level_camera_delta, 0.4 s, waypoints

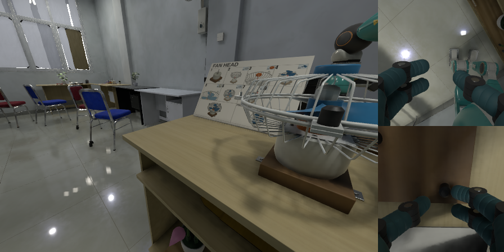R 448 139 424, 1 100 0, -63 0 -77, 22, tips 0 -20 146, 12 19 147, -12 19 146. L -283 -98 129, 0 100 0, 99 0 13, 25, tips 0 22 145, 12 -21 146, -12 -21 146. Base. Camera 197, 0 34 94, 100 0 0

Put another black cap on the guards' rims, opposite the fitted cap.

R499530498500490501499t500500500i500500500m500500500 L500500500500500500501t500499501i500500500m500500500 B500500500
